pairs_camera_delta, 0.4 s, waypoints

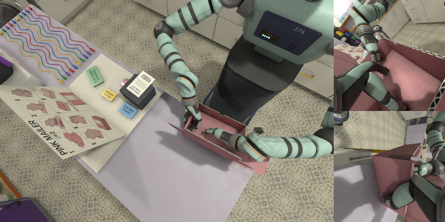R 91 67 731, -40 74 54, 85 52 -8, 3, tips 12 30 103, 18 46 103, 3 46 102. L 218 113 714, 6 32 95, 85 49 -22, 81, tips 13 7 102, 18 -89 104, 4 -89 105. Base. Camera 1591, -9 -33 -94

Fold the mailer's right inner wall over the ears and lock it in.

R: position x=+1 y=+5 z=+11 rotation rx=+0.6 ry=-1.4 rz=+1.6 grip=+1 thumb thumb_x=+0 thumb_y=-1 thumb_z=+0 index index_x=+0 index_y=+1 index_z=+0 middle middle_x=+0 middle_y=+1 middle_z=+0 | L: position x=+1 y=+5 z=+7 rotation rx=-0.4 ry=+1.2 rz=-0.5 grip=-1 thumb thumb_x=+1 thumb_y=-1 thumb_z=+1 index index_x=+0 index_y=+0 index_z=+0 middle middle_x=-2 middle_y=+4 middle_z=+2 | base forward=+0 left=+0 turn_left=+0.0
